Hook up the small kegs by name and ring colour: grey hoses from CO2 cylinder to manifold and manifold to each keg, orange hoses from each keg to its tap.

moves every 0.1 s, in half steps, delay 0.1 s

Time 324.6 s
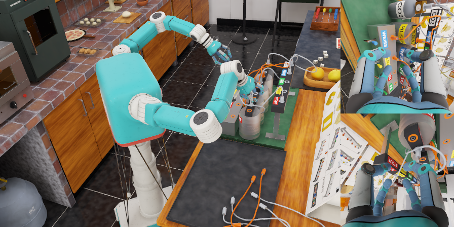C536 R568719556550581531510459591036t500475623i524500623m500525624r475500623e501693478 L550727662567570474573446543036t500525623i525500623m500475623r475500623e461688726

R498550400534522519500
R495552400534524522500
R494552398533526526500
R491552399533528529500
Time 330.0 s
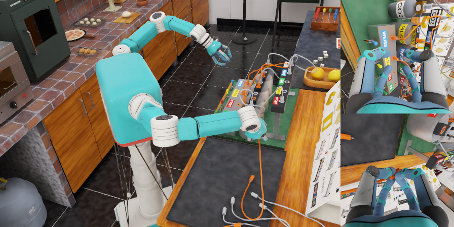C536 R564729515534579551568442544006t500486621i504500616m500505616r485500622e478683469 L550727662567570474573446543036t500525623i525500623m500475623r475500623e461688726

R512494580478464464500
R508494579477464466500
R502494576474464466500
R497496575474466466500
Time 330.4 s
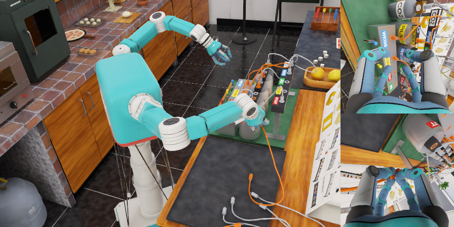C536 R567728531539578548540438567006t500486621i504500616m500505616r485500622e483686470 L550727662567570474573446543036t500525623i525500623m500475623r475500623e461688726

R493490574471468466500
R490480571468468466500e541514517
R486458570467468468500e545506524
R480440568466470469500
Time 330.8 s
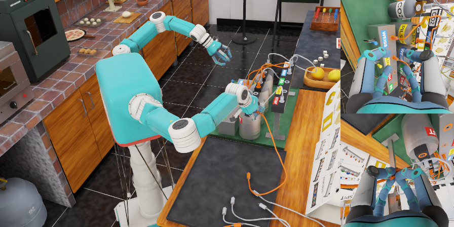C536 R566725549549577541502453588006t500486621i505500616m500505616r485500622e494691474 L550727662567570474573446543036t500525623i525500623m500475623r475500623e461688726

R476452567463472472500
R473474564460474473500
R468488563460474473500
R464494562459474474500
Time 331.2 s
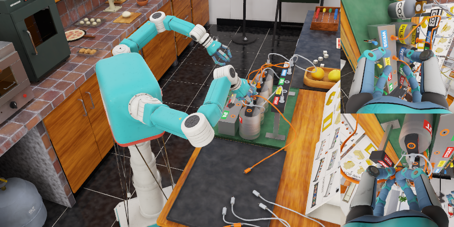C536 R562717562557576531478478595006t500486621i505500616m500505616r485500622e503692481 L550727662567570474573446543036t500525623i525500623m500475623r475500623e461688726

R458498559456476477500
R454504558455478479500
R452524557453480480500
R452546551453482480500
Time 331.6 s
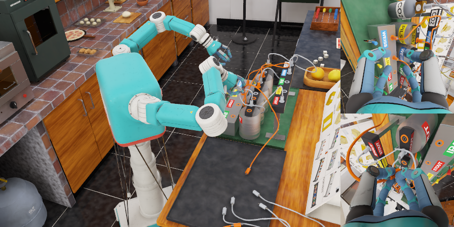C536 R554717575566573517459515590006t500486621i505500616m500505616r485500622e517692495 L550727662567570474573446543036t500525623i525500623m500475623r475500623e461688726

R453570544458484484500
R458588538464488489500e542532588
R473594527471492493500e531538570
R490586518480494496500
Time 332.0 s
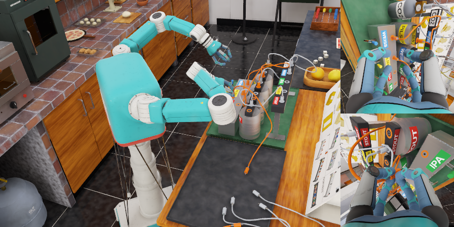C536 R544735585573568501453549573006t500486621i505500616m500505616r485500622e529699518 L550727662567570474573446543036t500525623i525500623m500475623r475500623e461688726

R499570507
R503548500
R503524497500500500500
hold
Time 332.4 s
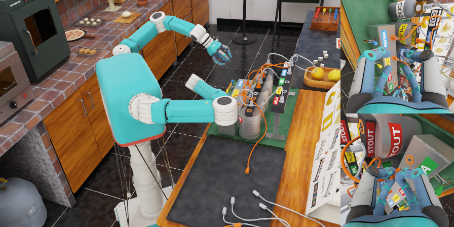C536 R544748587574567498452555569006t500486621i505500616m500505616r485500622e530705521 L550727662567570474573446543036t500525623i525500623m500475623r475500623e461688726

hold
hold
R502508489502500507500
R506518478502500513500
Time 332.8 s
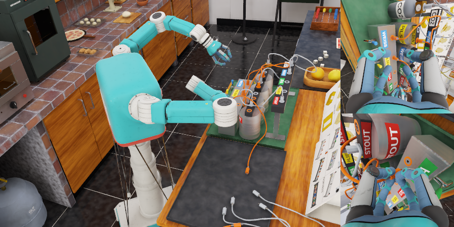C536 R545750586573568499451553569006t500486621i505500616m500505616r485500622e530706519 L550727662567570474573447543036t500525623i525500623m500475623r475500623e461688726

R506516481503500508500
R502512491
R499510499500500500500
R497508500
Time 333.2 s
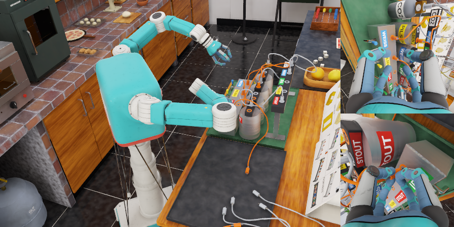C536 R546754583570571499449551570006t500486621i505500616m500505616r485500622e529708515 L550727662567570474573446543036t500525623i525500623m500475623r475500623e461688726

R499510499
R497512497
R497510497t500523484i478500482m500477481r535500470
Rt500526480i475500477m500474476r538500464
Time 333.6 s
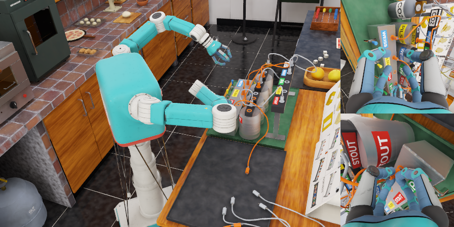C536 R545755584571571500450551570006t500486621i504500616m500505616r485500622e529709515 L550727662567570474573446543036t500525623i525500623m500475623r475500623e461688726

R499506499t500528477i472500472m500471471r540500458
Rt500529475i471500470m500470468r541500455
hold
Rt500529476
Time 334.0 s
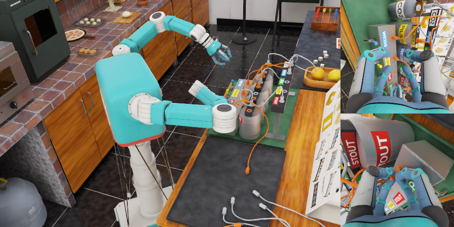C536 R545756584571571500450551570005t500487621i504500616m500505616r486500622e529709516 L550727662567570474573446543036t500525623i525500623m500475623r475500623e461688726

R498512496
R498520496
R498524496e500506500
R500528494
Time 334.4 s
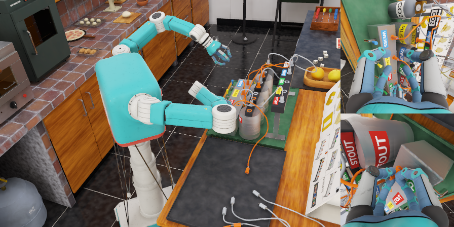C536 R545757584571570500450551570005t500487621i504500616m500505616r486500622e529710516 L550727662567570474573446543036t500525623i525500623m500475623r475500623e461688726

R498522496
R498520496
R500512497t500529475m500470469r541500457
R499502499
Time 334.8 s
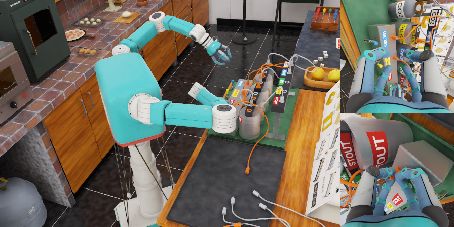C536 R545757583572570500450551570005t500487621i504500616m500505616r486500622e529710516 L550727662567570474573446543036t500525623i525500623m500475623r475500623e461688726

R500496500
R500494500
R500494500
Rt500526480i475500477m500474476r538500465
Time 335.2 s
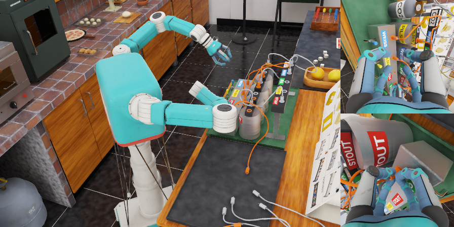C536 R545757584570571499449551570005t500487621i504500616m500505616r486500622e529709516 L550727662567570474573447543036t500525623i525500623m500475623r475500623e461688726

Rt500523484i479500482m500477481r534500471
Rt500525480i475500477m500474476r538500465
Rt500528477i472500473m500471471r540500459
Rt500530475i471500470m500470469r541500456
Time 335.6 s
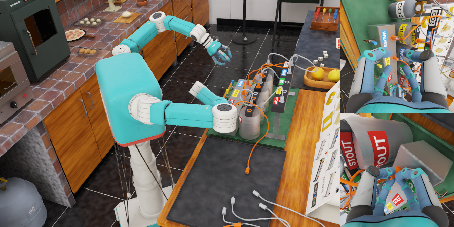C536 R546757584570571499449551570005t500487621i504500616m500505616r486500622e529709516 L550727662567570474573446543036t500525623i525500623m500475623r475500623e461688726

Rt500524483i476500479m500475478r535500470
R497494500t500509495i491500494m500490494r515500492
Rt500499500i501500500m500501500r499500500
Rt500498500i502500500m500502500r498500500
Rt500497500i502500500m500502500r498500500
R500494500t500497500i503500500m500503500r497500500
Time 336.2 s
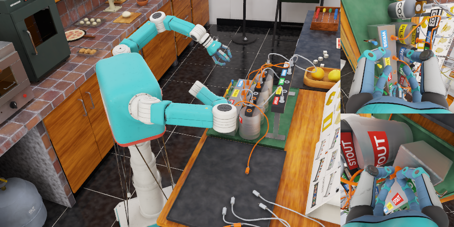C536 R545756584570571499449551570012t500483622i507500617m500508617r482500623e529709516 L550727662567570474573446543036t500525623i525500623m500475623r475500623e461688726

Rt500493501i510500504m500510503r493500500
Rt500492501i513500505m500512504r492500500
Ri513500505m500512504r495500500
Rt500498501i509500503m500508503
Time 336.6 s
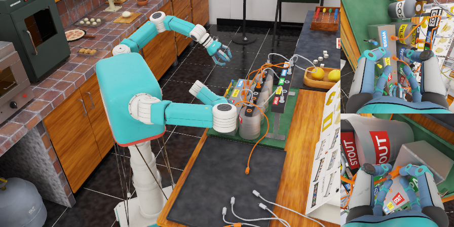C536 R546756584570571499449551570030t500475622i519500621m500518621r476500623e529709516 L550727662567570474573446543036t500525623i525500623m500475623r475500623e461688726

Ri506500502m500506503
Ri506500502m500507502
R497498500i507500502m500508503
R497496500m500508503
R496494499i507500502m500509503
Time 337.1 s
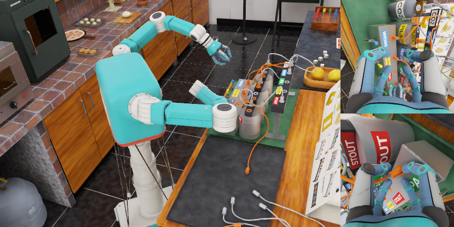C536 R546756584570571499449551570033t500475623i522500622m500521622r475500623e529709516 L550727662567570474573447543036t500525623i525500623m500475623r475500623e461688726

R489486501i506500502
R483474504i505500502m500507502
R478460507i499500500m500501500
R475448507i497500499m500497499
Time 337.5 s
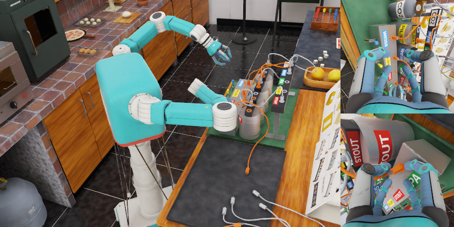C536 R544753584570571499449551570040t500475623i528500624m500528625r475500623e529707517 L550727662567570474573447543036t500525623i525500623m500475623r475500623e461688726

R473446506
R475450507m500497499e502464515
R479460506e501468514
R486470504e501484511
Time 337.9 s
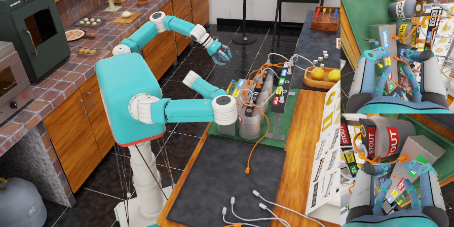C536 R538741586570571500449551570037t500475623i525500623m500526624r475500623e530699521 L550727662567570474573447543036t500525623i525500623m500475623r475500623e461688726

R493482502
hold
hold
hold
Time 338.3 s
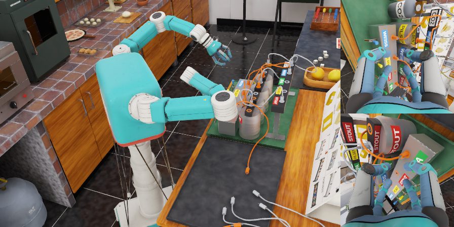C536 R537738586570571499449551570037t500475623i525500623m500525623r475500623e530699521 L550727662567570474573447543036t500525623i525500623m500475623r475500623e461688726

hold
Re497476497
Re492452501
Re490448502
Re488446505
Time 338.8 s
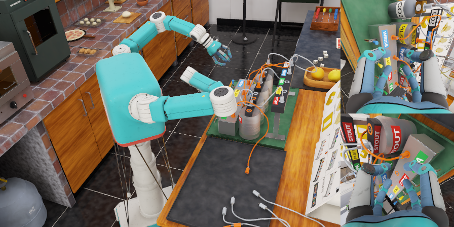C536 R537739586570571499449551570037t500475623i525500623m500525623r475500623e529693521 L550727662567570474573447543036t500525623i525500623m500475623r475500623e461688726

Re486448506
Re489464506
hold
hold
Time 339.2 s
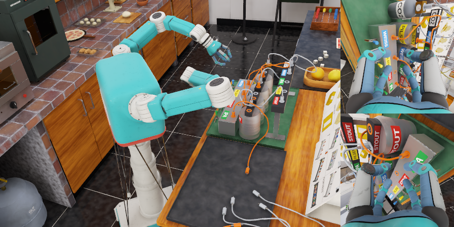C536 R537738586570571499449551570037t500475623i525500623m500525623r475500623e526683522 L550727662567570474573447543036t500525623i525500623m500475623r475500623e461688726

hold
hold
R518478489492494503500
R538456478486488506500
R546430472484484509500
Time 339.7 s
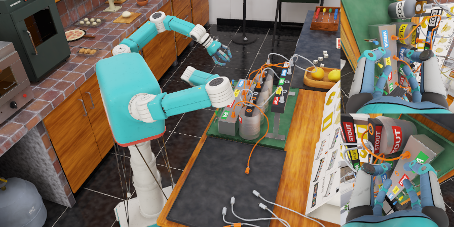C536 R539737586569572499447552567037t500475623i525500623m500525623r475500623e526682520 L550727662567570474573447543036t500525623i525500623m500475623r475500623e461688726

R546412469481482510500
R554418460475478513500
R562438448467472519500
R560466441463468523500
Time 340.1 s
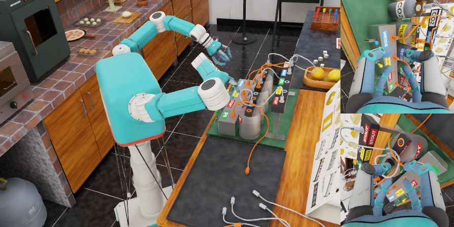C536 R550721578563577497435556551037t500475623i525500623m500525623r475500623e518676508 L550727662567570474573446543036t500525623i525500623m500475623r475500623e461688726

R553488437463468526500e486498477
R542496438463468529500
R532498437462468531500
R523506435464470532500
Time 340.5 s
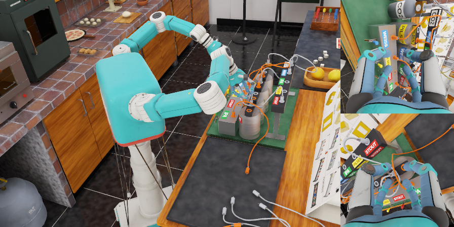C536 R561717565548587488415549519037t500475623i525500623m500525623r475500623e515675502 L550727662567570474573446543036t500525623i525500623m500475623r475500623e461688726

R516512437465470533500
R509522436467472537500
R500532436468474539500
R496548435468474539500
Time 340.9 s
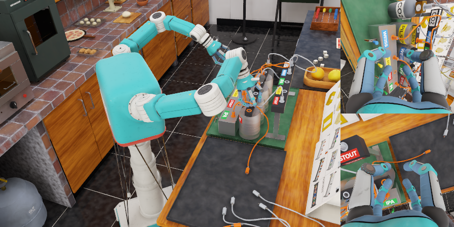C536 R565720550528592473404526488037t500475623i525500623m500525623r475500623e516677502 L550727662567570474573446543036t500525623i525500623m500475623r475500623e461688726

R490564435471476541500
R485576436473478543500
R479580436474480544500e511526502
R475582435474484547500e512516511
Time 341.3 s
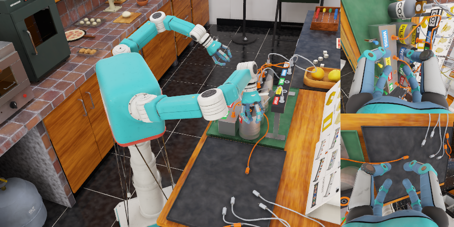C536 R562737534503588453407485467037t500475623i525500623m500525623r475500623e518684501 L550727662567570474573447543036t500525623i525500623m500475623r475500623e461688726

R472582435477486544500e513518512
R477588448485490529500e510520506
R484590461492496515500e512528505
R489576474498498506500
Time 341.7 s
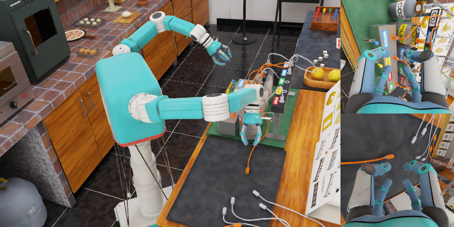C536 R557754522485579441417457464037t500475623i525500623m500525623r475500623e520687503 L550727662567570474573447543036t500525623i525500623m500475623r475500623e461688726

R494556486
R495530493
hold
hold
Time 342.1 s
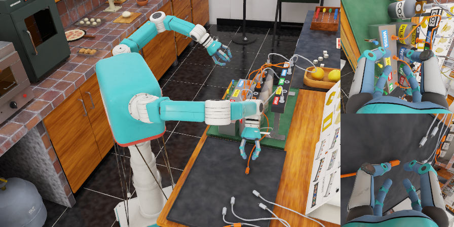C536 R556767518483578440419454463037t500475623i525500623m500525623r475500623e522692503 L550727662567570474573447543036t500525623i525500623m500475623r475500623e461688726

hold
R492510485503508497500
R483522468504514496500
R477532463505516494500
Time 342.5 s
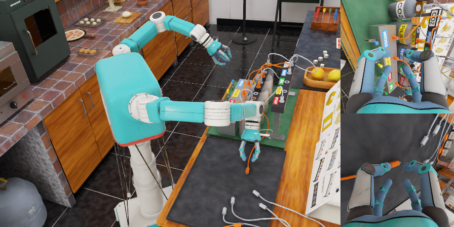C536 R555769516482579441417456466037t500475623i525500623m500525623r475500623e521692502 L550727663567570474573447543036t500525623i525500623m500475623r475500623e461688726

R478534467505514494500
R488528481
R495518493
R499508499
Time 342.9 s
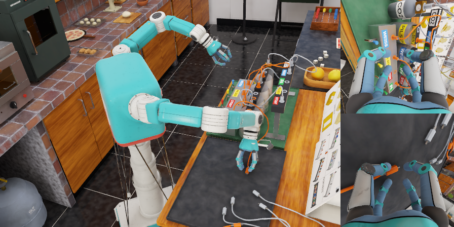C536 R551776510480581445413459471037t500475623i525500623m500525623r475500623e518695496 L550727662567570474573446543036t500525623i525500623m500475623r475500623e461688726

hold
R497500500
hold
Rt500504500i496500500m500495500r503500500
R497502500t500511500i488500500m500487500r511500500
R497504500t500511500i488500500
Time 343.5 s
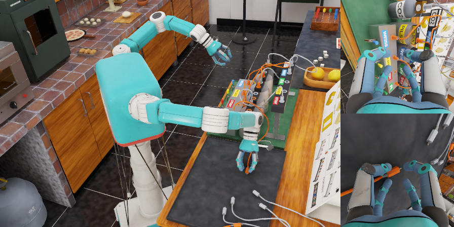C536 R552777510480581445413459471034t500477623i525500623m500524623r476500623e519695497 L550727662567570474573447543036t500525623i525500623m500475623r475500623e461688726

R497504497t500510500i488500499r512500500
R499504499t500499500i494500499m500494499r499500500
Rt500508496i490500495m500489495r511500495
Rt500521486i474500481m500472480r529500480
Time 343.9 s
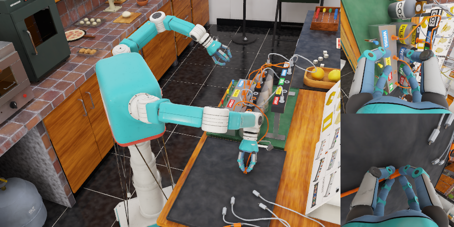C536 R551777511480581445413459471014t500485624i512500623m500513623r483500624e519696497 L550727663567570474573446543036t500525623i525500623m500475623r475500623e461688726

Rt500531476i465500465m500464464r541500464
Rt500533472i467500464m500463460r542500459
Ri469500468m500465463r542500458
Rt500533470i469500467m500465461r542500455
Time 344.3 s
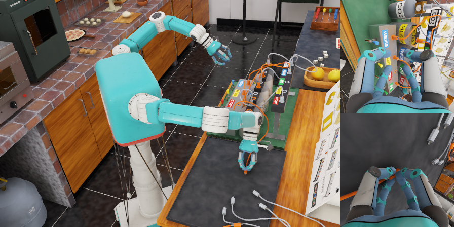C536 R551777511480581445413459472006t500487622i504500617m500506618r485500622e519696497 L550727662567570474573446543036t500525623i525500623m500475623r475500623e461688726

Rt500534470i468500467r543500454
hold
hold
hold
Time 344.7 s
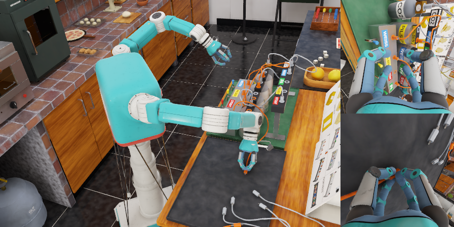C536 R551777511480581444413459472005t500487622i504500617m500506618r485500622e519696497 L550727662567570474573446543036t500525623i525500623m500475623r475500623e461688726

R493480502
R486452506
R482418511t500533470i468500464
R478398515t500531472i470500467m500467465r542500457
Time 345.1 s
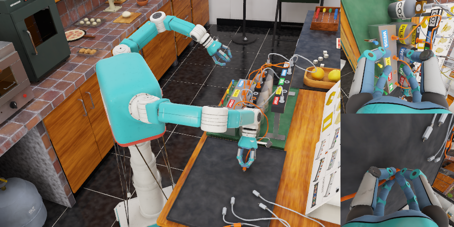C536 R550770512480581445414459471005t500487622i503500617m500505618r485500622e518694496 L550727662567570474573447543036t500525623i525500623m500475623r475500623e461688726

R476388518t500527479i474500476m500471474r538500467e474450487
R480388522500502497500t500528478i473500474m500470472r539500465
R498398536503506487500t500530475i470500469m500467467r541500459
R520412553506510476500i471500469
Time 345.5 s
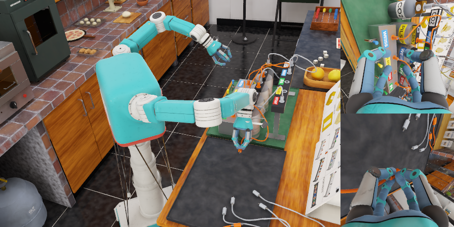C536 R546747517481582446412461472005t500488622i503500617m500506618r485500623e512684493 L550727662567570474573447543036t500525623i525500623m500475623r475500623e461688726

R544434568511516464500t500527479i474500475m500470473r539500465
R559452579514522457500t500525482i477500479m500473478r536500470
R560452580517524454500
R554442578517524454500
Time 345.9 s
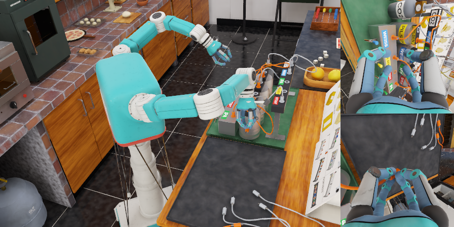C536 R558732534502590456401495485005t500487622i503500617m500506618r484500623e514677500 L550727662567570474573447543036t500525623i525500623m500475623r475500623e461688726

R548434575517526456500e510470541
R544432577519526458500
R539444577522528458500
R534462576524530457500
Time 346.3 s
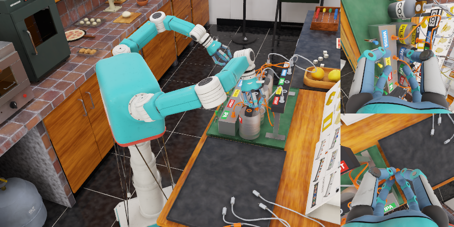C536 R569719552524591467404528507005t500487622i503500617m500506618r484500623e517671509 L550727662567570474573446543036t500525623i525500623m500475623r475500623e461688726

R529474576526530459500
R523482577525532460500
R516496578526532462500
R509508577529532461500
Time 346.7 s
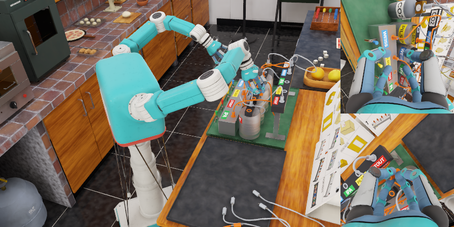C536 R575715567542587474419549532005t500487622i503500617m500506618r484500623e519670516 L550727662567570474573446543036t500525623i525500623m500475623r475500623e461688726

R499508574530532463500
R490502574532532464500e508494542
R479500575533532465500
R473504572534530468500
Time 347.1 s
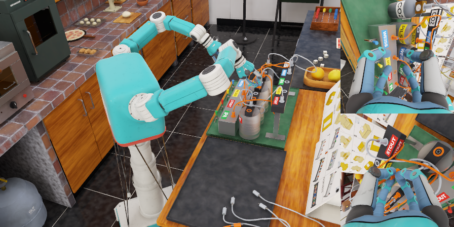C536 R575717584560578481445557561005t500487622i503500617m500506618r484500623e521670524 L550727662567570474573446543036t500525623i525500623m500475623r475500623e461688726

R479532554526524477500
R489562530516516485500
R501564511
R504548501504502498500
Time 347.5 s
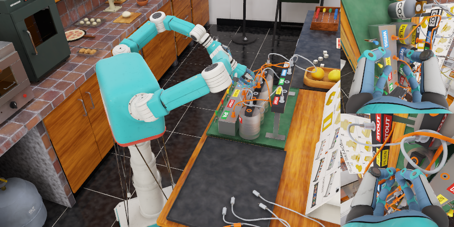C536 R572728595569571483465553577005t500487622i503500617m500506618r484500623e525675534 L550727662567570474573447543036t500525623i525500623m500475623r475500623e461688726

R501524499
hold
hold
hold
R494506489499500510500
